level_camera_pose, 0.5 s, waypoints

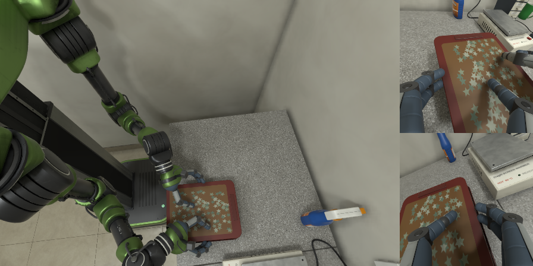R -6 772 10, 76 64 6, -9 19 -98, 34, tips 0 -26 145, 12 25 147, -12 27 147. L -42 773 152, 69 65 -32, -34 -10 -93, 79, tips 0 48 145, 12 -47 147, -12 -49 146. Camera 1732, -3 89 46, 100 4 0
R498693252576564506491519402034t500500500i500500500m500500500 L489693288569565468466490407079t500500500i500500500m500500500

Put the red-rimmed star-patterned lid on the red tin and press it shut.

R498693251576564506491519402020m500486496 L489694287569564467465489407065t500501500m500515499
